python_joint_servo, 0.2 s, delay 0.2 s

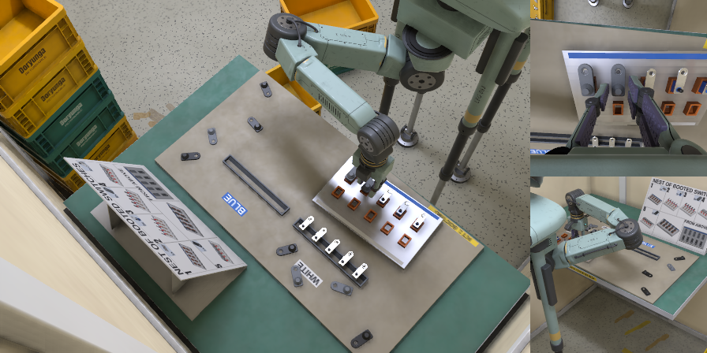R joints 57 104 -72 136 -67 92 -100, 529 78 65, 0 0 -100, -3 100 0, 31. Torso joints 617. Base. Camera 1084 375 1376, -27 -35 -90, -68 73 -8
arm.servo_j([0.993, 1.815, -1.252, 2.367, -1.175, 1.611, -1.749])
arm.gripper.move(0.031)
torso.move(0.617)
base.move(0.000, 0.000, 0.000)

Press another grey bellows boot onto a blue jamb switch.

arm.servo_j([1.095, 1.839, -1.202, 2.333, -1.125, 1.637, -1.712])
torso.move(0.618)
